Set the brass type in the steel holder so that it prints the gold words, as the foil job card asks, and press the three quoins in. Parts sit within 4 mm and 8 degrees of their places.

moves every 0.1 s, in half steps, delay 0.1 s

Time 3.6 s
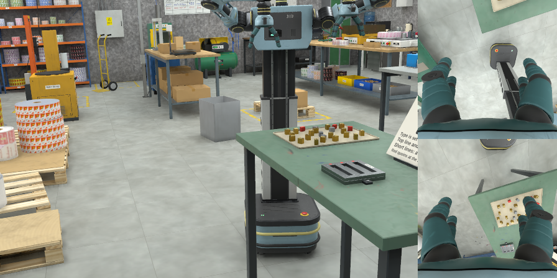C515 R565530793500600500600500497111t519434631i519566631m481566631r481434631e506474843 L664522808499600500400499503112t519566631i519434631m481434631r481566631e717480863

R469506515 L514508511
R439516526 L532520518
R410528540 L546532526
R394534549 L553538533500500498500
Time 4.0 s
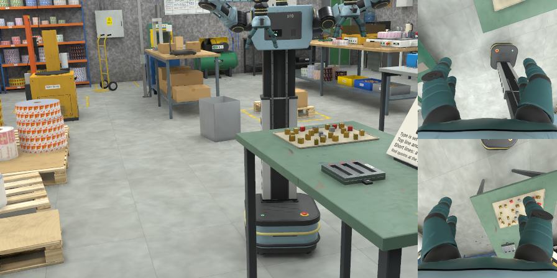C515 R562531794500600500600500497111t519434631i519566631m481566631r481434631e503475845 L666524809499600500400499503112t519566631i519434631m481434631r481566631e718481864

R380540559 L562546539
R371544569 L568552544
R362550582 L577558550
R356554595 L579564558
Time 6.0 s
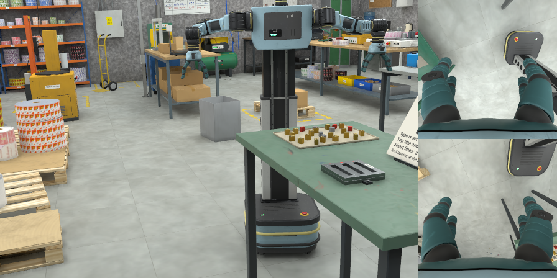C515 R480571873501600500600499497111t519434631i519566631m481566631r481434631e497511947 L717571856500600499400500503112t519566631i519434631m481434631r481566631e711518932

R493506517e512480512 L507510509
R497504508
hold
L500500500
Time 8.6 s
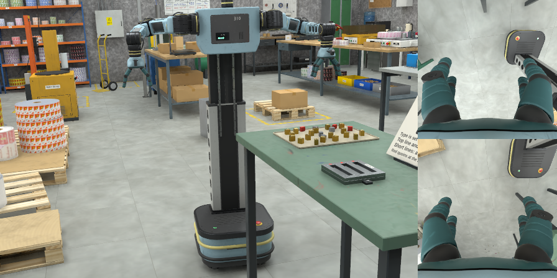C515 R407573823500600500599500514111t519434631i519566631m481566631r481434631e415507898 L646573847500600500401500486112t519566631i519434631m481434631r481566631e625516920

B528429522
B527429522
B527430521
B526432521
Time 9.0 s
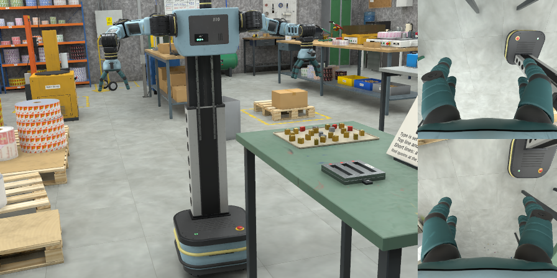C515 R383573800500600500598500520111t519434631i519566631m481566631r481434631e386507875 L620573839500600500402500480112t519566631i519434631m481434631r481566631e594516911

B526434521
B524436520
B523438519
B522442518
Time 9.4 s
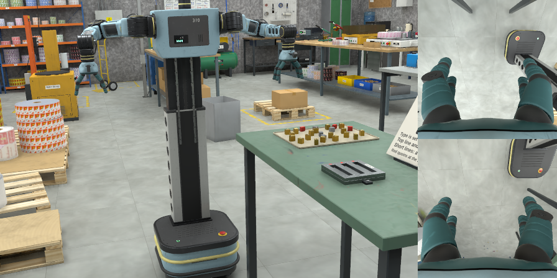C515 R361573777500600500597500526111t519434631i519566631m481566631r481434631e360507852 L596573830500600500404500474112t519566631i519434631m481434631r481566631e566516900

B521446517
B519449515
B518453514
B516458513
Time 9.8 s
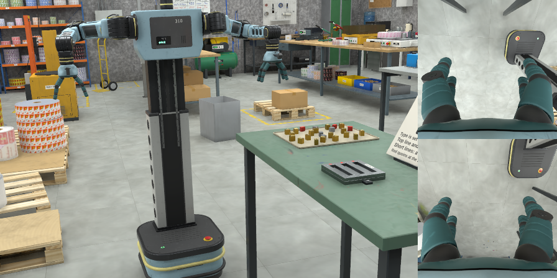C515 R345573756500600500595500531111t519434631i519566631m481566631r481434631e339507831 L576573821501600500405500469112t519566631i519434631m481434631r481566631e543516890

B514464512
B512468510
B510473508
B508479506
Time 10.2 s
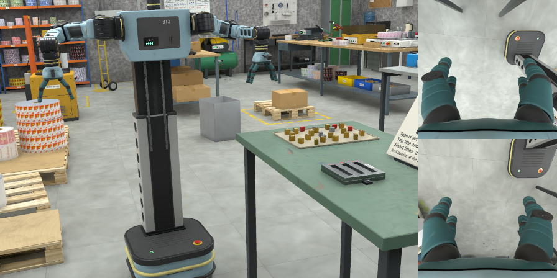C515 R334573742500600500594500534111t519434631i519566631m481566631r481434631e326507817 L563573815501600500406501466112t519566631i519434631m481434631r481566631e527516882

B505485505
B503491503
B502496502
B503498502
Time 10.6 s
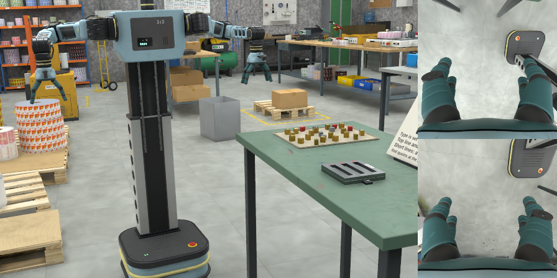C515 R330574736500600500593500536111t519434631i519566631m481566631r481434631e320507810 L557573812501600500407501464112t519566631i519434631m481434631r481566631e521516879

B507497504
B513495507
B519492511
B524489514
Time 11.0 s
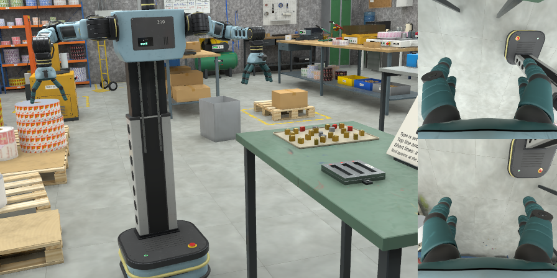C515 R331573734500600500593500536111t519434631i519566631m481566631r481434631e320507806 L558573812500600499407500464112t519566631i519434631m481434631r481566631e520516877

B529487517
B535486520
B539484523
B544482525
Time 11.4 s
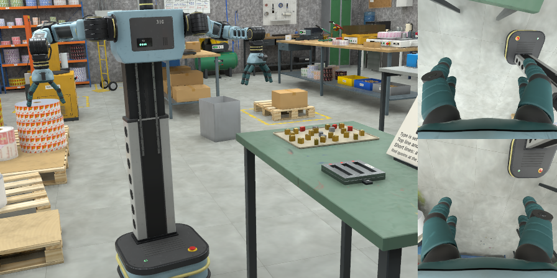C515 R334573714500600500591500541111t519434631i519566631m481566631r481434631e320507788 L557573804501600500409500459112t519566631i519434631m481434631r481566631e516516868

B548481528
B552480530
B555478533
B559476534
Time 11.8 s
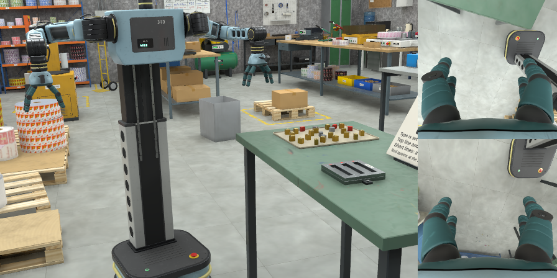C515 R342573686500600500588500548111t519434631i519566631m481566631r481434631e323507758 L557573794500600500413500452112t519566631i519434631m481434631r481566631e512516854

B562475536
B565475537
B567474539
B569473540
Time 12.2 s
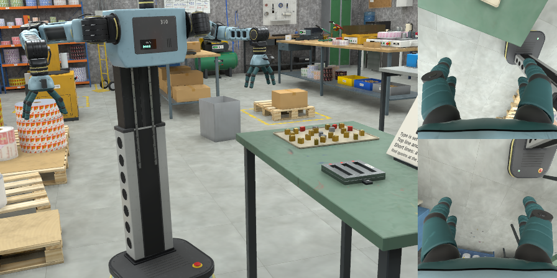C515 R354573655500600500583500556111t519434631i519566631m481566631r481434631e329507720 L558573781501600500417500444112t519566631i519434631m481434631r481566631e507516835

B570473541
B571473541
B572472541
B572472542
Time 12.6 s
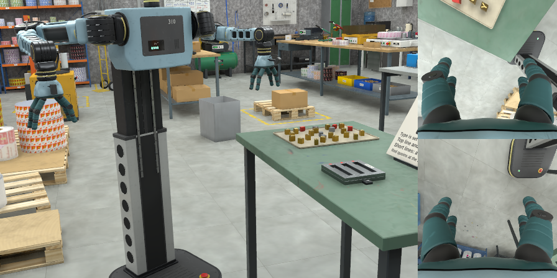C515 R377573611500600500575500567111t519434631i519566631m481566631r481434631e342507677 L562573763501600500425500433112t519566631i519434631m481434631r481566631e504516812

B571472542
B570473541
B569473539
B567474539
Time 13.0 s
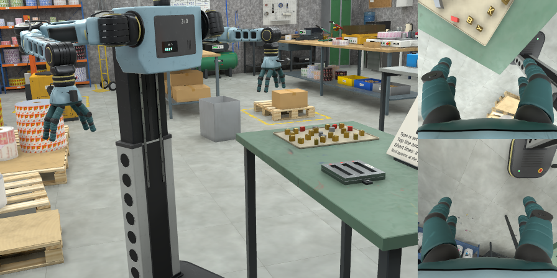C515 R402573573500600500566500575111t519434631i519566631m481566631r481434631e359507635 L568573747501600500434500425112t519566631i519434631m481434631r481566631e504516789

B565474538
B562475536
B559476534
B556478533
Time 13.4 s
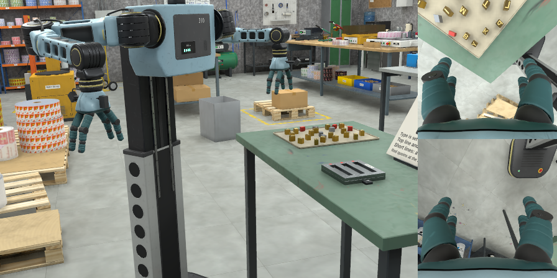C515 R430573542500600500557500582111t519434631i519566631m481566631r481434631e380507599 L575573734500600500443500418112t519566631i519434631m481434631r481566631e507516768

B553479531
B548481528
B544482525
B539484523
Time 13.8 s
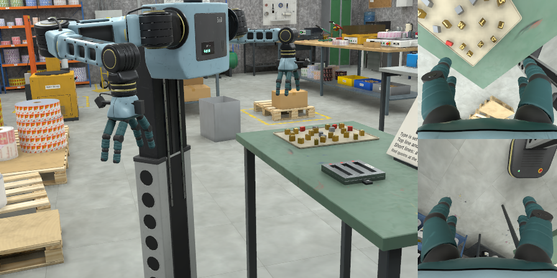C515 R454573519500600500550500587111t519434631i519566631m481566631r481434631e400507571 L582573723500600500450500413112t519566631i519434631m481434631r481566631e511516751

B535486520
B530488517
B524490514
B519492511
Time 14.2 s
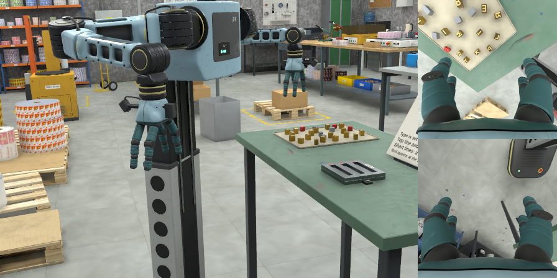C515 R472573505500600500544500590111t519434631i519566631m481566631r481434631e414507554 L587573716500600500456500410112t519566631i519434631m481434631r481566631e514516740

B513494508
B508496505
hold
hold
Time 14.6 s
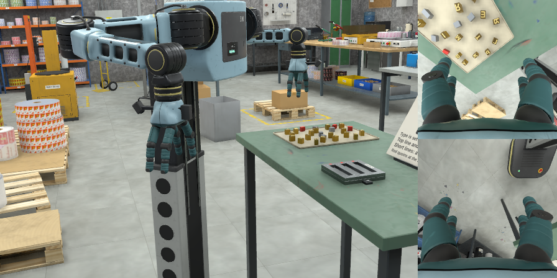C515 R480573500499600500542500591111t519434631i519566631m481566631r481434631e421507547 L589573714500600500458500409112t519566631i519434631m481434631r481566631e516516736

hold
hold
hold
hold
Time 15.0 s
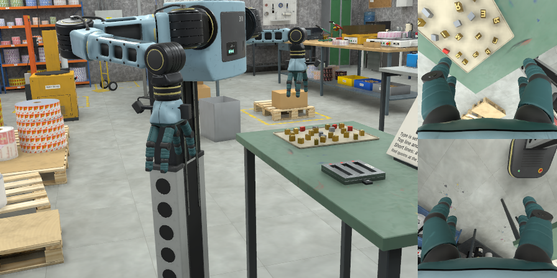C515 R479573500500600500542500591111t519434631i519566631m481566631r481434631e421507547 L589573714501600500458500409112t519566631i519434631m481434631r481566631e516516736

E504501
E524505
E554512
E586519
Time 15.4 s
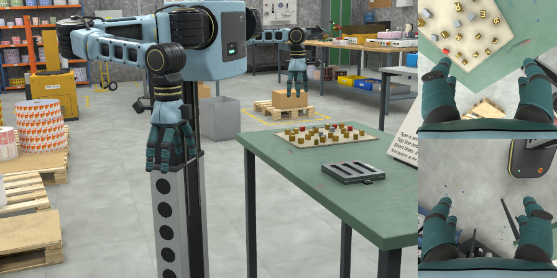C515 R480573500500600500542500591111t519434631i519566631m481566631r481434631e421507547 L589573714500600500458500409112t519566631i519434631m481434631r481566631e516516736

E605523
E604523
E583518
hold
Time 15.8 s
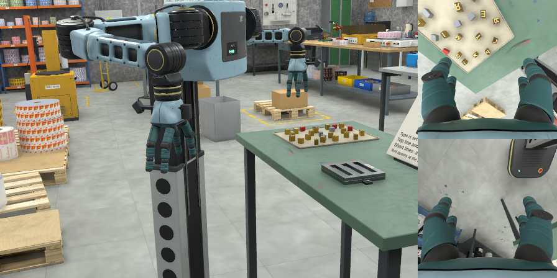C515 R479573500500600500542500591111t519434631i519566631m481566631r481434631e421507547 L589573714500600500458500409112t519566631i519434631m481434631r481566631e516516736

hold
hold
hold
hold
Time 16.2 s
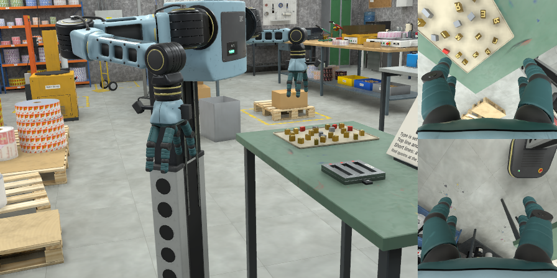C515 R479573500500600500542500591111t519434631i519566631m481566631r481434631e421507547 L589573714500600500458500409112t519566631i519434631m481434631r481566631e516516736

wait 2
B502501499
B512506497
B526514493
B538521489
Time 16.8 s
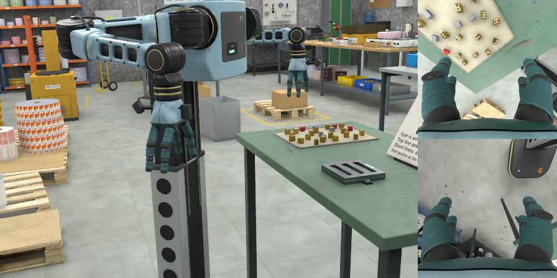C515 R480573500500600500542500591111t519434631i519566631m481566631r481434631e422507547 L590573714501600500458500409112t519566631i519434631m481434631r481566631e518516736

B544524487
B543523488
B533518490
B518510494
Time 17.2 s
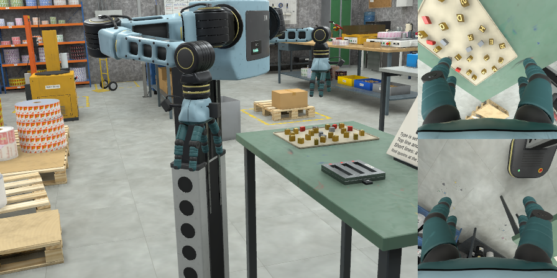C515 R498573502499600500545500589111t519434631i519566631m481566631r481434631e439507550 L615574712500600500455500411112t519566631i519434631m481434631r481566631e542516736

hold
hold
hold
hold
